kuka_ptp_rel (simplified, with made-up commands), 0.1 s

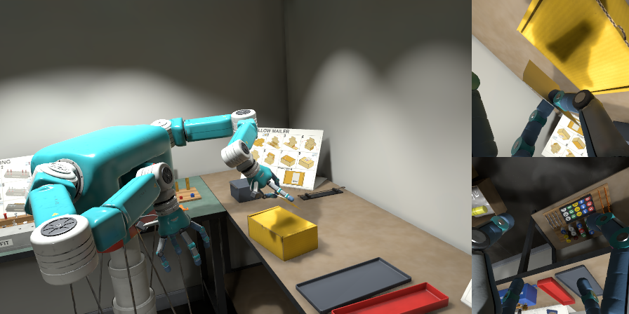R joints 66 60 -57 141 73 -95 39, 343 -197 992, 26 3 -96, 59 79 19, 100, tips 0 -57 123, 57 0 123, 0 56 123, -56 0 124. L joints 88 41 -81 109 61 -108 129, 490 189 1016, 44 46 -77, -52 -56 -64, 0, tips 0 6 122, 100 0 105, 0 -2 120, -97 0 107. Torso joints 468. Base. Camera 755 -945 1461, -32 91 -26, 95 31 -8

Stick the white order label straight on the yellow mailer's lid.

R: PTP_REL {A1 0.48, A2 0.12, A3 0.03, A4 0.02, A5 0.48, A6 0.01, A7 0.12}
R: GRIP(100.6)
L: PTP_REL {A1 0.88, A2 -0.53, A3 -3.11, A4 -0.66, A5 0.33, A6 2.57, A7 1.53}
SET_torso({t1 -2.1})
